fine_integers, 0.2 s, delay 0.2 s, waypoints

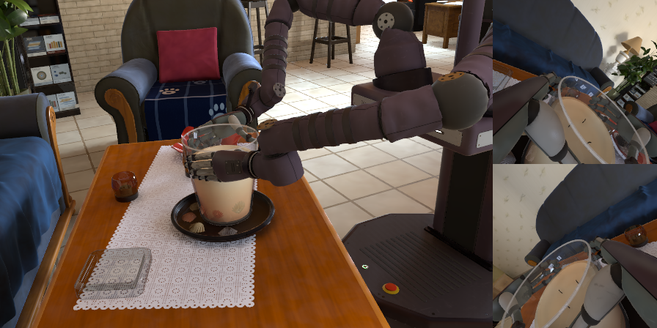R 605 -213 706, 37 88 -29, 92 -39 -2, 114, tips 5 -46 121, 16 138 120, 1 136 122, -15 131 123, -31 128 106. L 632 -137 707, -29 -91 -30, -95 30 1, 114, tips 6 45 122, 17 -139 120, 2 -136 122, -14 -131 123, -30 -128 106. Camera 1023 900 1169, -36 -84 -41, -91 41 -5
60478,-21260,70637,-17581,-11491,-12846,11420,460,-4561,12135,1554,13808,12015,130,13585,12210,-1464,13132,12271,-3050,12786,10587,63239,-13718,70696,11700,-15803,8515,11420,576,4536,12160,1652,-13856,12033,210,-13589,12218,-1411,-13099,12286,-3020,-12788,10595

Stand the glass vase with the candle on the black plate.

60478,-20039,70169,-17355,-11840,-12786,11420,1511,-4303,12421,2131,12958,12582,381,13169,12403,-1264,12763,12473,-3053,12782,10591,62231,-14988,70152,11420,-15999,8365,11420,1508,4293,12526,2110,-12990,12556,383,-13142,12460,-1265,-12834,12449,-3019,-12786,10599
